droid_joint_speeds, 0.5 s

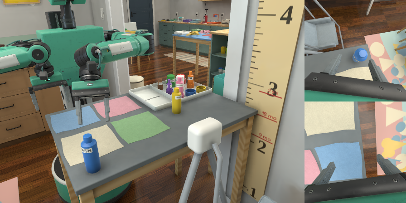R joints 91 54 -80 127 -83 98 -107, 450 -220 131, 0 0 -100, 0 -100 0, 110. L joints 95 -1 -88 62 71 -68 44, 762 -150 165, 51 -23 -83, -39 -92 2, 72. Torso joints 520. Base. Camera 1374 -317 489, -77 49 -41, 55 83 -5

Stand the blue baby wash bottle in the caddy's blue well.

[-0.01, 0.00, -0.01, 0.00, -0.01, -0.01, 0.00, 0.00, -0.15, -0.20, -0.01, -0.36, -0.03, 0.18, -0.28, 0.31, 0.005, 0.000, 0.000, 0.000]
